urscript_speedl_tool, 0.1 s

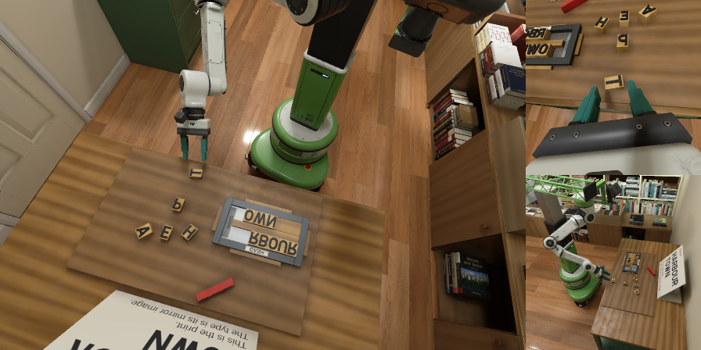R -184 717 385, -3 68 -73, -100 0 4, 50. Base. Camera 794, 5 91 41, 100 -6 0

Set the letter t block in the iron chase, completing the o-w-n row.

speedl(in_tool([0.015, 0.002, 0.061, 0.04, -0.03, 0.01]), a=5)
rq_move(120)
set_base([0.000, 0.000, 0.00])
